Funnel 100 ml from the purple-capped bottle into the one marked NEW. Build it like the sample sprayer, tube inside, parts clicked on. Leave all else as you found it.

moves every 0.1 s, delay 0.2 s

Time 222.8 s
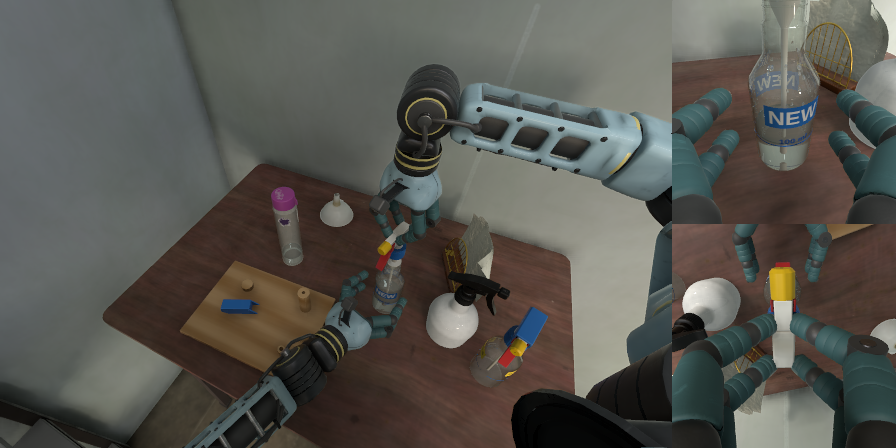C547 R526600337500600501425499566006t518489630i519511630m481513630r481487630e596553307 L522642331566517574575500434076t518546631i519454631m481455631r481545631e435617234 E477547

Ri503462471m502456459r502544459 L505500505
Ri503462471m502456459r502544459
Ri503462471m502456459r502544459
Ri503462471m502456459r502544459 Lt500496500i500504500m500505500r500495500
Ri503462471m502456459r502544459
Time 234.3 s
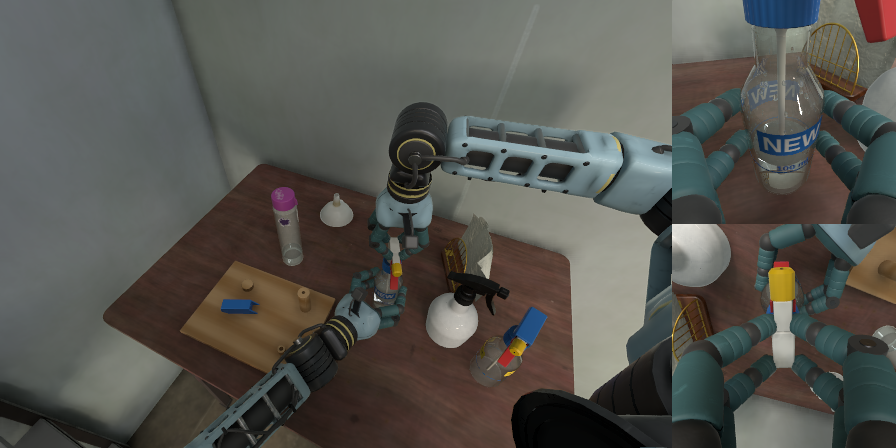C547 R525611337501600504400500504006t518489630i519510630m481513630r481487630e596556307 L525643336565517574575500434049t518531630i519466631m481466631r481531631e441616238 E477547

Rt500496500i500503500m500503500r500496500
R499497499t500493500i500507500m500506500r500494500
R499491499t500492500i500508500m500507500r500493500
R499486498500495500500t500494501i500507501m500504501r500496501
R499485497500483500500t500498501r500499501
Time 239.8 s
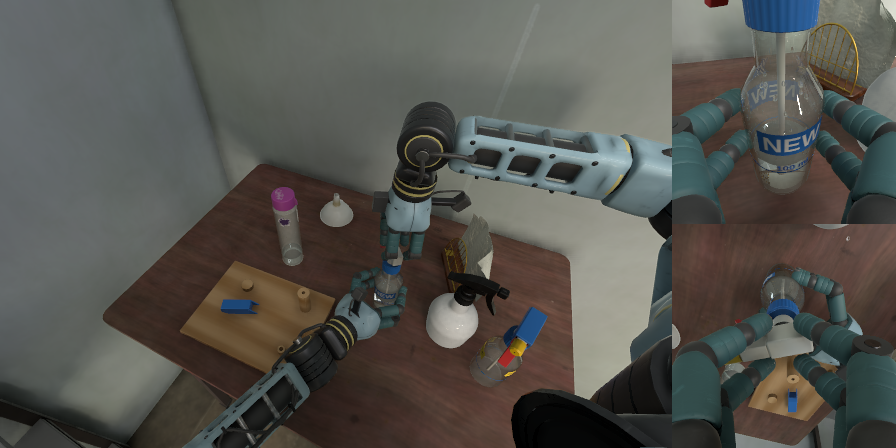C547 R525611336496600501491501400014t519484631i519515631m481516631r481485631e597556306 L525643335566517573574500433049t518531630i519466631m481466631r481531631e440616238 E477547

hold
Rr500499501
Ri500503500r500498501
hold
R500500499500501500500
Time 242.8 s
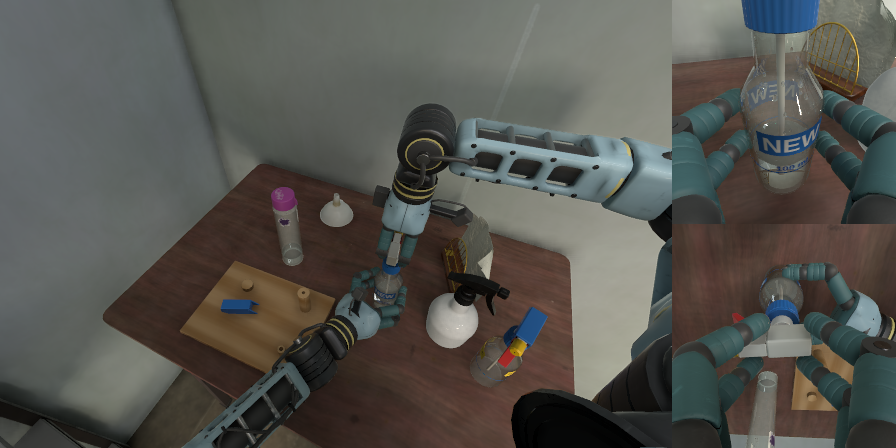C547 R525611336496600502465501406023t519482631i519522632m481518631r481475632e598557305 L525643336566518573575500433048t518530630i519466631m481466631r481531631e440616239 E477547

R500497499i500498500r500505499
R499484499500499500500r500505499e500493501
R495472499500496500500t500493500i500506500m500507500r500497499
R477475498501481499500
R458488496501464499500
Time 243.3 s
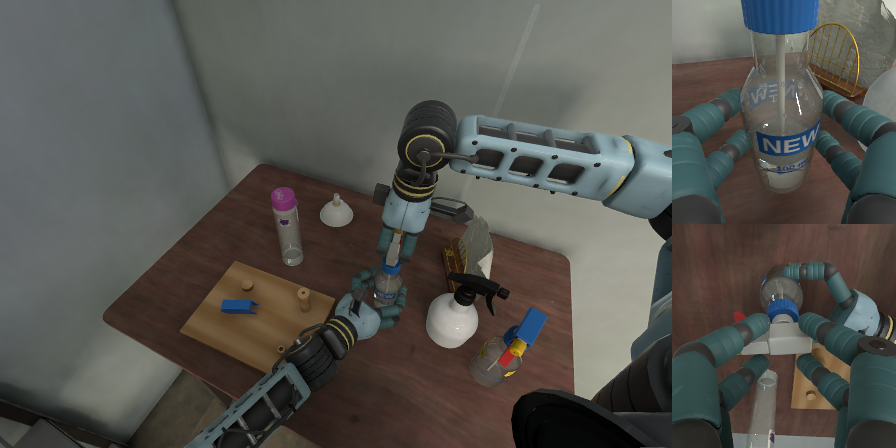C547 R525609336496600502466501406020t519482631i519518631m481518631r481480631e598557305 L525643336565518574575500434048t518530630i519466631m481466631r481531631e441616238 E477547

R445504495501450498500r500498500
R443514495502443498500
R447519495502440499500e456505524
R451521495502438499500
R455521495502437499500
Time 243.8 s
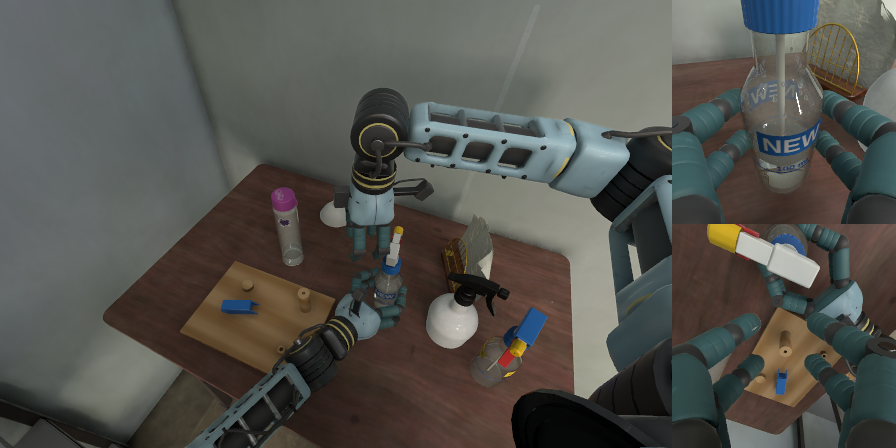C547 R509607335498600501519502402033t519475631i519525631m481525631r481476631e586556314 L526643336565517574575500434048t518530630i519466631m481466631r481531631e441616238 E477547

R456521496502437499500
R458520496502438500500
R459521496501438500500
R460521496501438500500
R460521497501438499500
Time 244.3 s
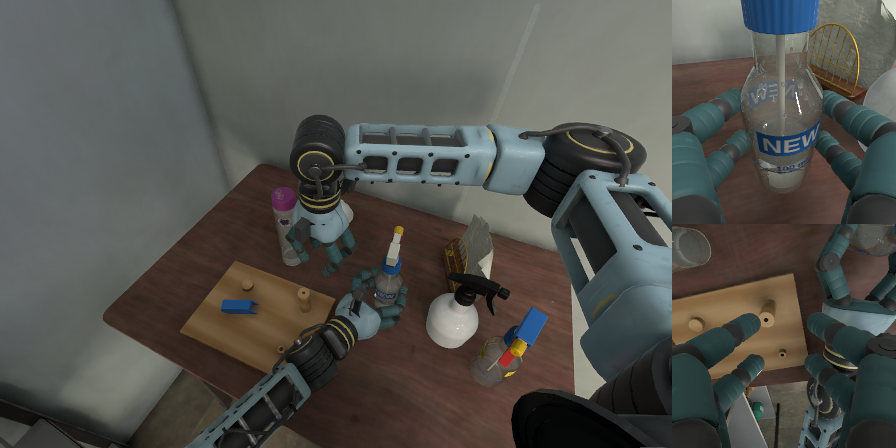C547 R491615333498600501587502450033t519475631i519525631m481525631r481476631e569559321 L526643336565517574575500434048t518530630i519466631m481466631r481531631e441616238 E477547

R460521497502438499500
R460522496502438500500
R459522496501438500500
R458523496501438500500
R456525496501438500500
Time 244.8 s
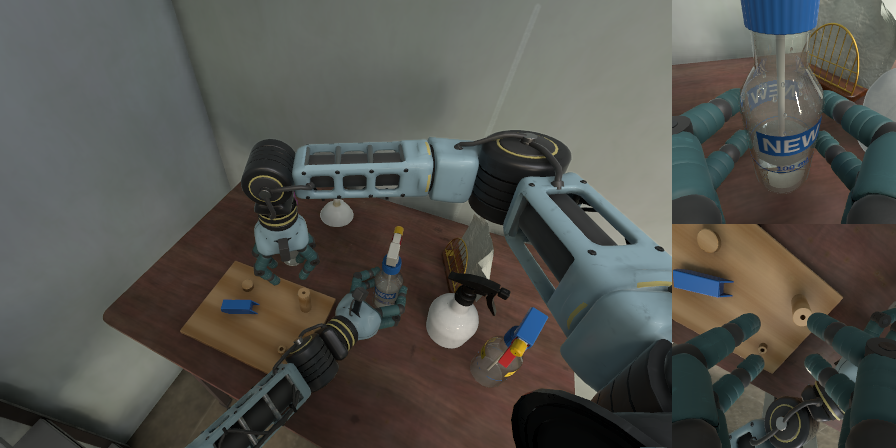C547 R475623332499600500595501532033t519475631i519525631m481525631r481476631e553562323 L526643336565517574575500434048t518530630i519466631m481466631r481531631e441616238 E477547

R454527496501437500500
R450531496501438500500
R448534496500440500500
R456537497501452500500
R469537497501466500500
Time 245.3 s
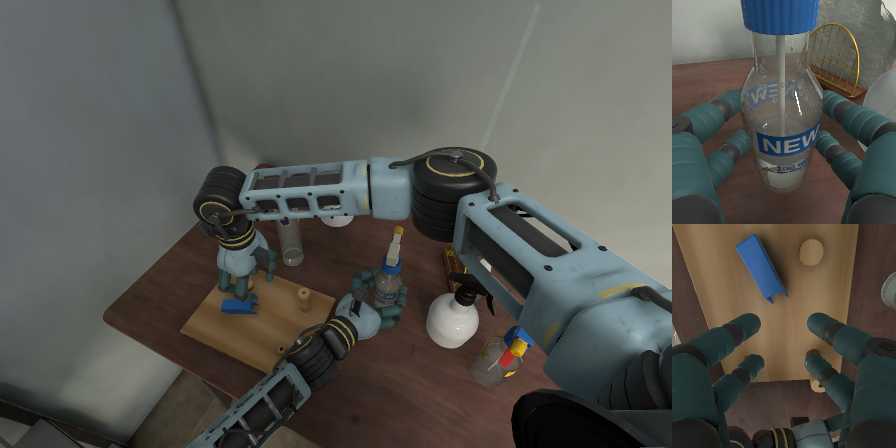C547 R457634331500600500538500593033t519475631i519525631m481525631r481476631e534566320 L526643335565517574575500434048t518530630i519466631m481466631r481531631e441616238 E477547

R483528498501482501500
hold
R498506500501497501500
hold
hold
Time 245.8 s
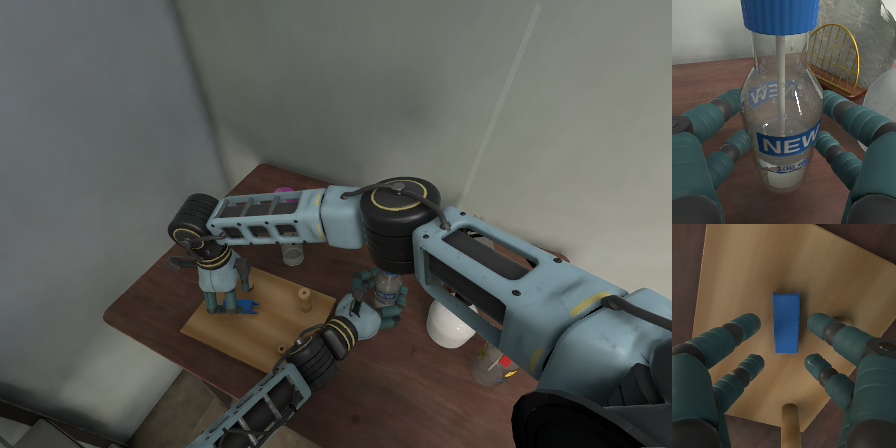C547 R447645330500600500501500600033t519475631i519525631m481525631r481476631e519571312 L526643335565517574575500434048t518530630i519466631m481466631r481531631e442616238 E477547

hold
R501506500
R502512500
R502517500
R501518500
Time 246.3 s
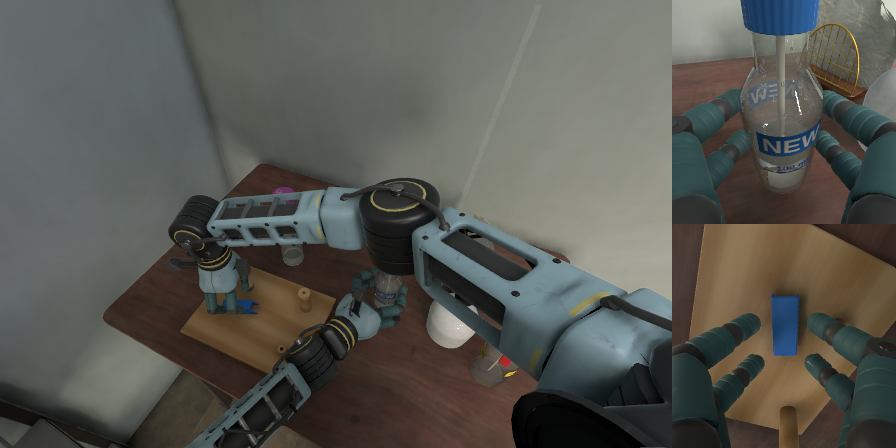C547 R447646331500600500500500600033t519475631i519525631m481525631r481476631e519572312 L526643335565517574575500434048t518530630i519466631m481466631r481531631e441616238 E477547

R501516500
R501513499
hold
hold
hold
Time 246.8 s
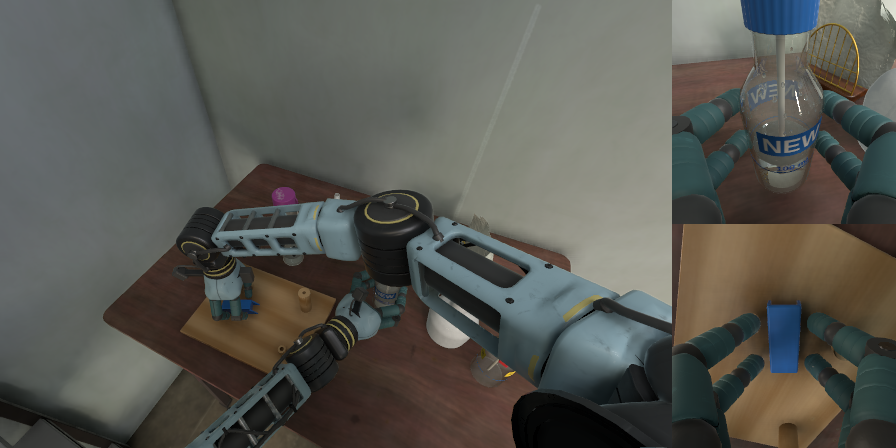C547 R447653331500600500500500600033t519475631i519525631m481525631r481476631e518575310 L526643335565517574575500434048t518530630i519466631m481466631r481531631e441616238 E477547

hold
hold
hold
hold
R501500499
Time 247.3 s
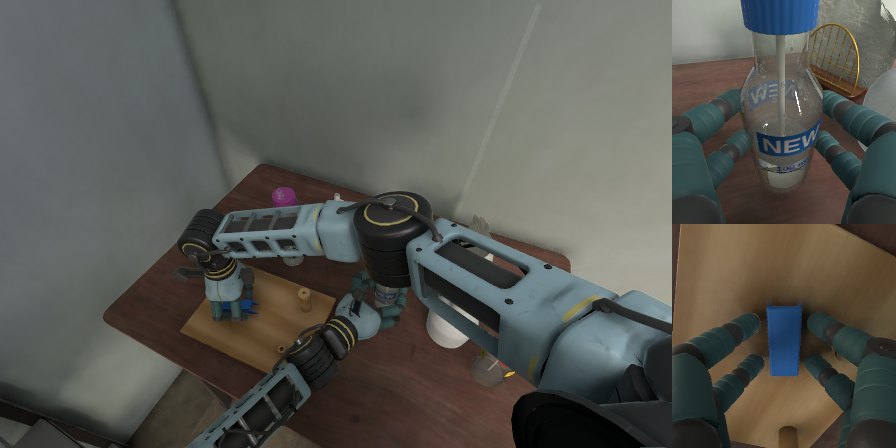C547 R447653331500600500500500600033t519475631i519525631m481525631r481476631e518575310 L526643335565517574575500434048t518530630i519466631m481466631r481531631e441616238 E477547

hold
hold
Rt500505500i500495500m500495500r500505500
hold
Rt500505500m500495500r500505500
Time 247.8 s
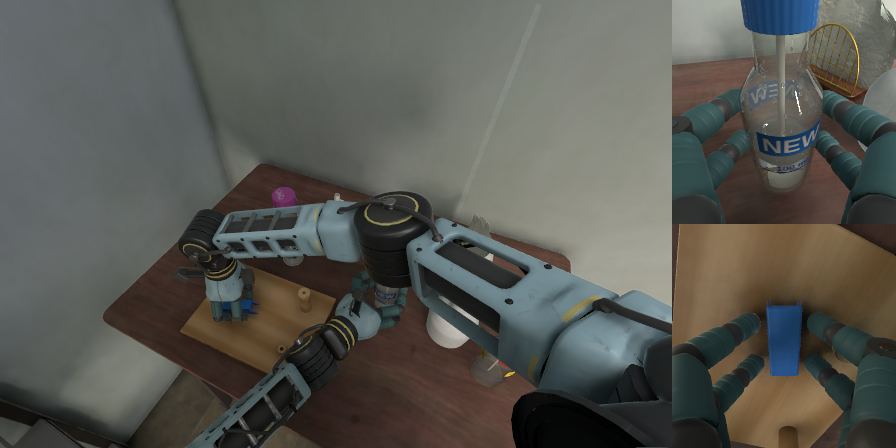C547 R447653331500600500500500600033t519476631i519525631m481525631r481476631e518575310 L526643335565517574575500434048t518530630i519466631m481466631r481531631e441616238 E477547

Rt500505500i500495500m500495500r500505500
Rt500505500i500495500m500495500r500505500
Rt500502500i500498500m500495500r500505500
Rt500502499i500496498m500495498r500504498
Rt500505497i500490496m500490496r500509496
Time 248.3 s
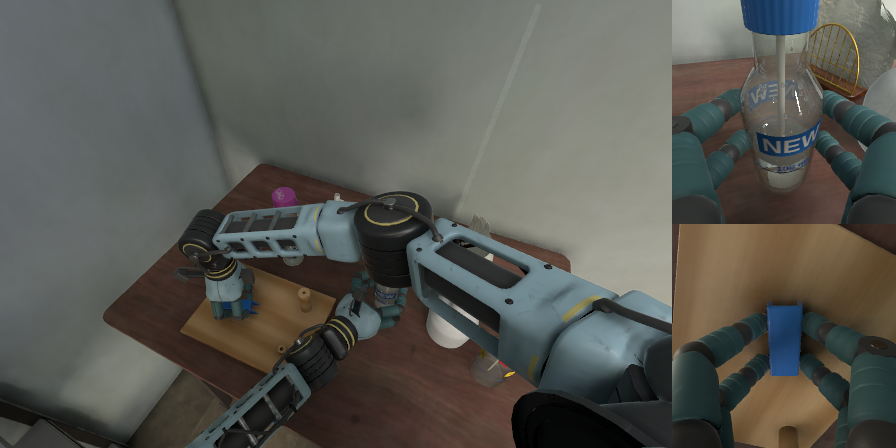C547 R447653331500600500500500600021t519482631i519519631m481519632r481482631e518575310 L526643336565517574575500434048t518530630i519466631m481466631r481531631e441616238 E477547

Rt500508497i500486495m500486495r500513495
Ri500488496m500487495r500513495
hold
hold
R501485499
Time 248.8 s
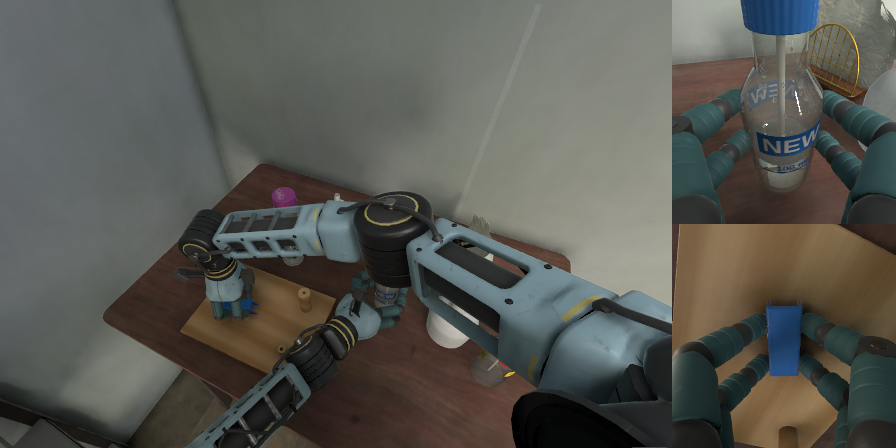C547 R447653331500600500500500600019t519483630i519518630m481517631r481483631e518575310 L526643335565517574575500434048t518530630i519466631m481466631r481531631e441616238 E477547

R503469500500502500500
R511448500500510500500
R522436501500520500500
R535430501499531500500
R547431501499539500500
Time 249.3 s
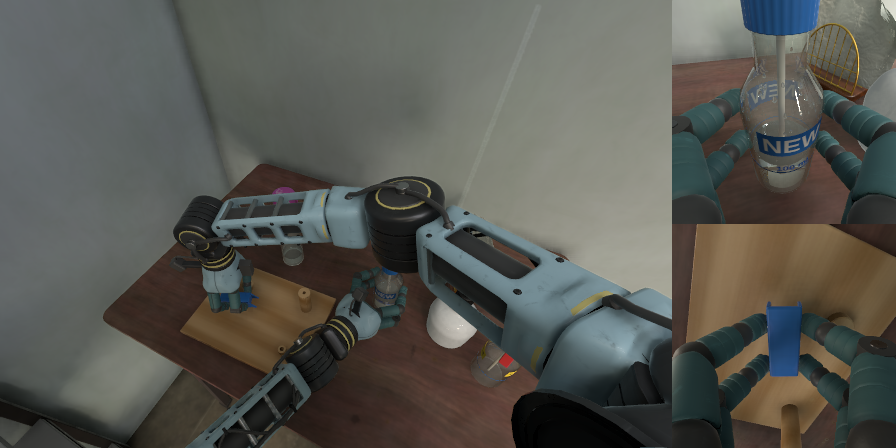C547 R449643331500600501505499600019t519483630i519518630m481517631r481483631e521572313 L526643335565517574575500434048t518530630i519466631m481466631r481531631e442616238 E477547

R556435501499546499500
R562440501499551499500
R566445502499554498500
R569449502499557498500
R573454502499557498500
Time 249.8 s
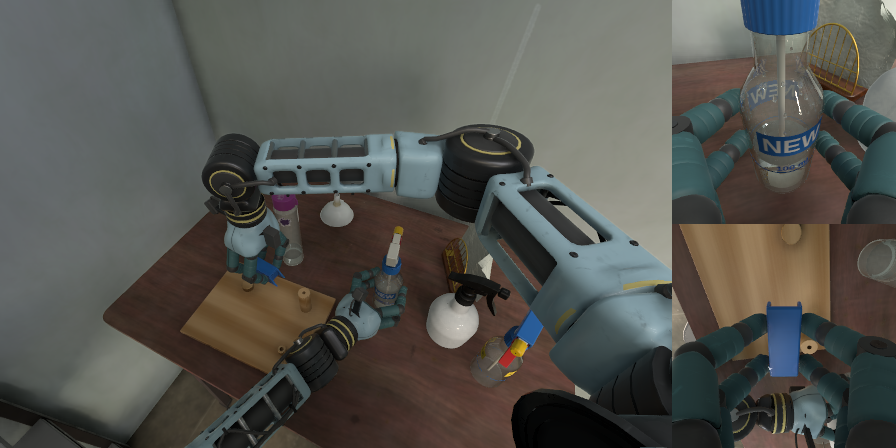C547 R468618332499600501558500581019t519483630i519518630m481517631r481483631e542560322 L526643335565517574575500433048t518530630i519466631m481466631r481531631e441616238 E477547

R576459502500557498500e570481490 L500500499
R579466502500555498500
R581474502499552498500
R582485502499547499500
R580497502499541499500
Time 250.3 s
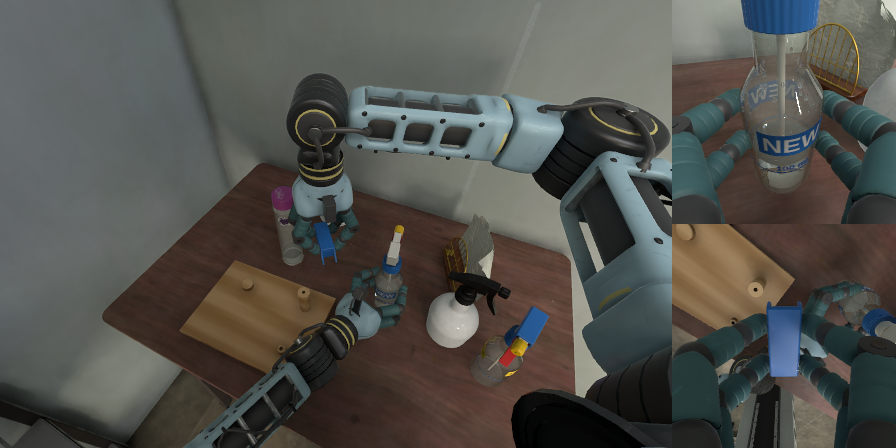C547 R497600333500600501598500519019t519483630i519518630m481517631r481483631e569551321 L526643335565517574575500434048t518530630i519466631m481466631r481531631e441616238 E477547

R562512501500530499500
R541523500499519498500
R520522500499510498500
hold
hold
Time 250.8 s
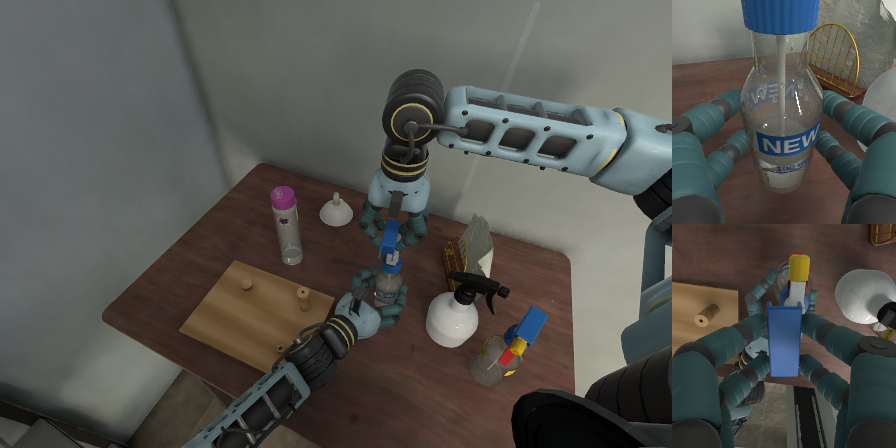C547 R522602335501600500596499473019t519483630i519518630m481517631r481483631e593552309 L525642336565517574575500433048t518530630i519466631m481466631r481531631e440616238 E477547

hold
hold
hold
hold
hold
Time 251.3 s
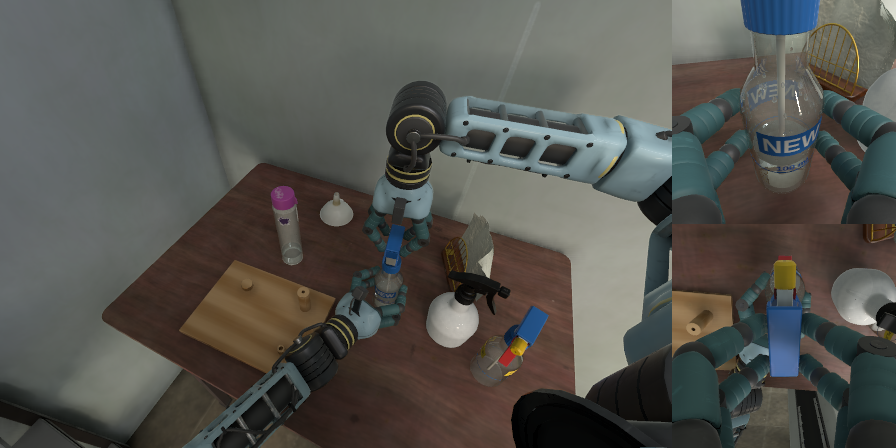C547 R524604335502600499596498471019t519483630i519518630m481517631r481483631e594553308 L526642336565517574575500434048t518530630i519466631m481466631r481531631e440616238 E477547

R499500499
hold
hold
R499502499503500499500t500511496i500484494m500483493r500518493
R499504499504500498500i500482493m500482492r500519492
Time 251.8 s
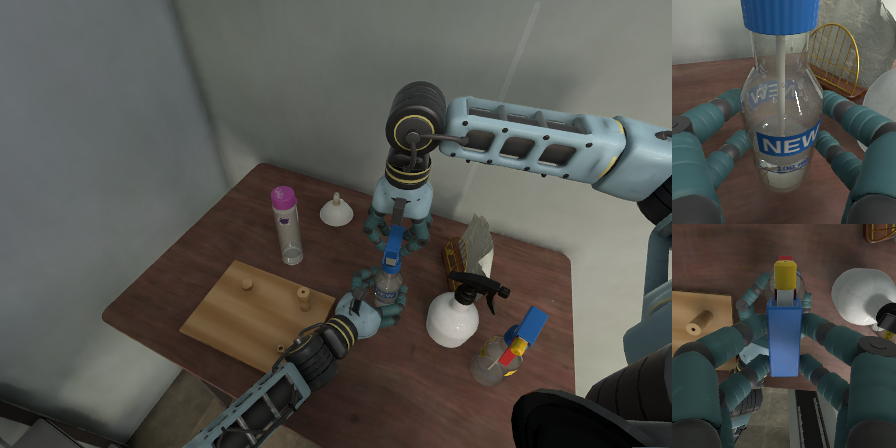C547 R524605335502600499596498471019t519483630i519518630m481517631r481483631e594553308 L526642336565517574575500434048t518530630i519466631m481466631r481531631e440616238 E477547

R499507499504500497500
R500509499t500511496m500481492
R500510499
R500510499
hold
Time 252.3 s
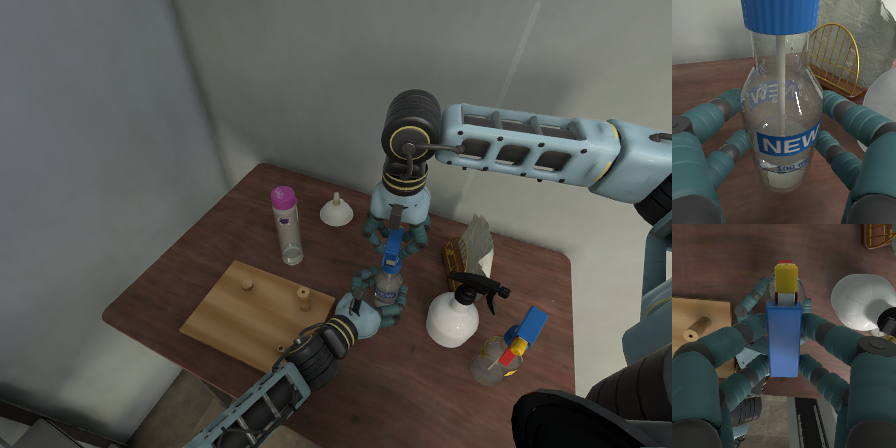C547 R524606335504600503596497471018t519483630i519517630m481517630r481483631e594554309 L526643336565517574575500434048t518530630i519466631m481466631r481531631e440616238 E477547

hold
hold
hold
hold
hold
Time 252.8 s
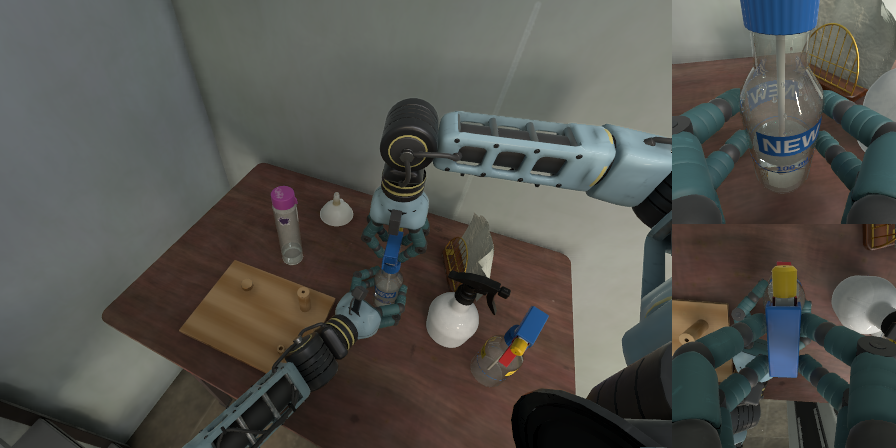C547 R524609335505600503596496471018t519483630i519517630m481517630r481483631e594554309 L526642336565517574575500434048t518530630i519466631m481466631r481531631e440616238 E477547

R501500501501500501500
R502500503502500502500
hold
R501501501
R500502500500500501500
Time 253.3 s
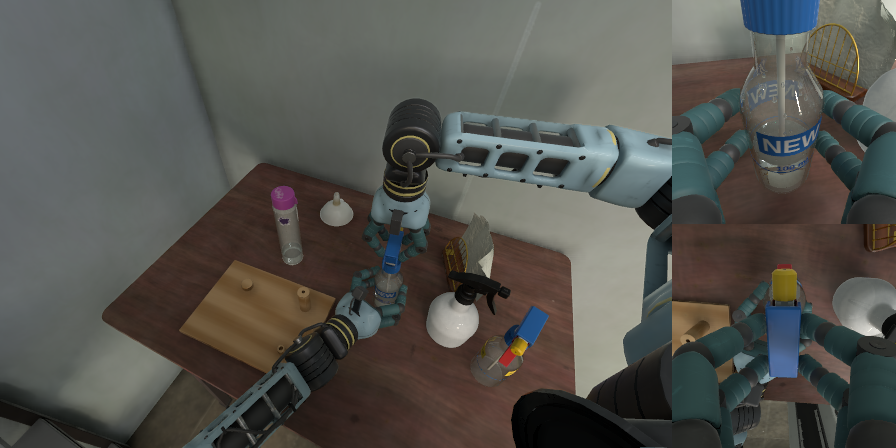C547 R524609336503600504596498471018t519483630i519517630m481517630r481483631e594554308 L526642336565517574575500434048t518530630i519466631m481466631r481531631e440616238 E477547

R499503499
hold
hold
hold
R500503499t500520491i500471485m500470484r500530485
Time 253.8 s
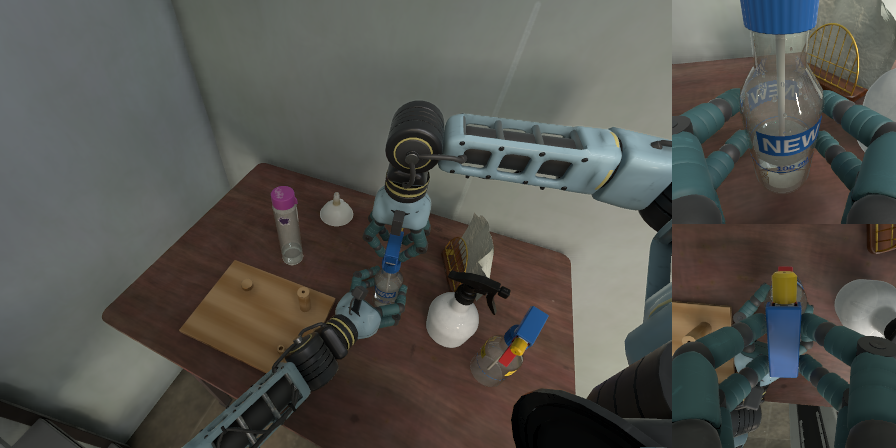C547 R524610336502600504596499471018t518483630i519517630m481517630r481483631e595555308 L526642336565517574575500434048t518530630i519466631m481466631r481531631e440616238 E477547

R500505499t500529483i500458470m500458469r500542470
R500507499t500530482i500457468m500456467r500544468
R500509500i500457468
R500509500
Ri500457469m500457468r500543468
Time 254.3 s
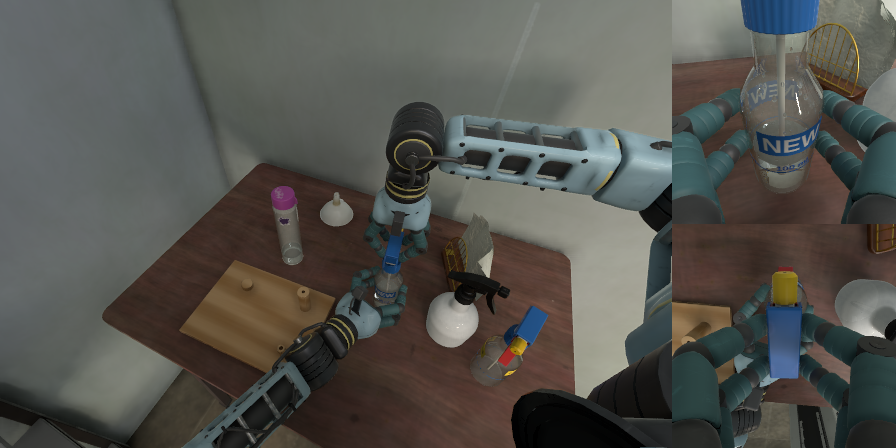C547 R524610336502600505596499471016t518484629i519517630m481516630r481484630e595555308 L526643336565517574575500434048t518530630i519466631m481466631r481531631e440616239 E477547

hold
hold
R500510499
R500512499
hold
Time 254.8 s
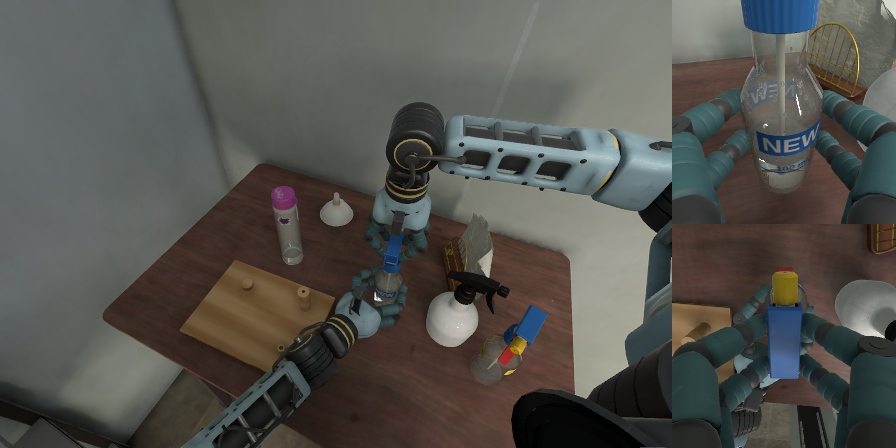C547 R525610337502600505596500471016t519484629i519517630m481516630r481484630e595555308 L526643336565518574575500434048t518530630i519466631m481466631r481531631e441616240 E477547

hold
hold
R499513500
R500514500
hold
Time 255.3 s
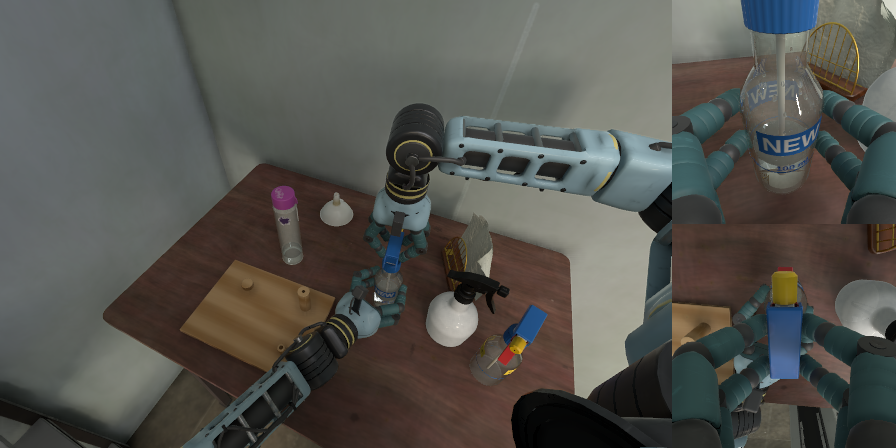C547 R525611337502600505596500471016t519484629i519517630m481516630r481484630e595555309 L526643336565518574575500434048t518530630i519466631m481466631r481531631e441616240 E477547

R500514500
hold
hold
R499511500t500525487i500462476m500462475r500538476
R500509500t500520491i500469483m500469483r500531483
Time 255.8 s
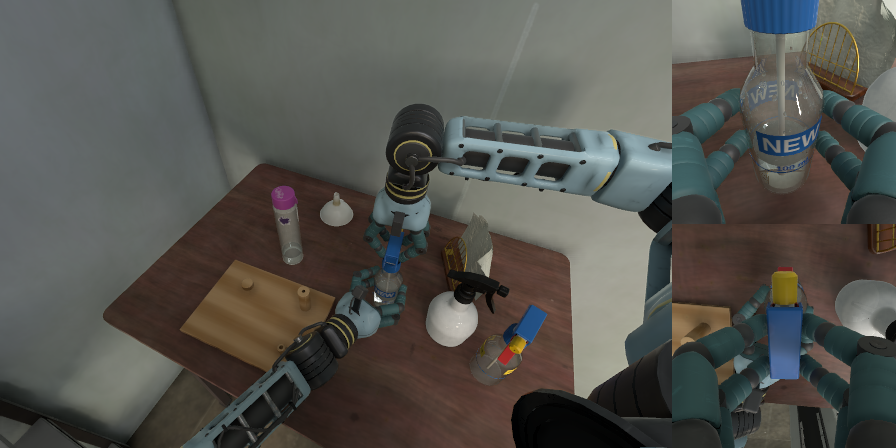C547 R525611337502600505596500471016t519484629i519517630m481516630r481484630e595555309 L526643337565518574575500434048t518530630i519466631m481466631r481531631e441616240 E477547

R499505500t500516494i500475488m500474488r500525488e501497500
R499502499t500513495i500478490m500478490r500521490
R499499499t500511496i500481492m500480492r500519492
R499498499t500510497i500483494m500482494r500517494
R499496499t500509497i500484494m500484494r500516494
